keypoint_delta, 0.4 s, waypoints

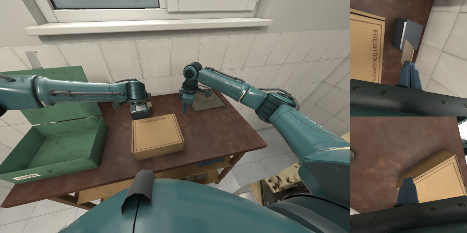R 49 406 445, -10 99 -3, -11 -4 -99, 0. L -158 352 455, -16 70 69, -16 -71 69, 0. Base. Head -13 45. Camera 555, 0 71 71, 100 0 0

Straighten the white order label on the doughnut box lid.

R500500500 L562524418499501499499501499
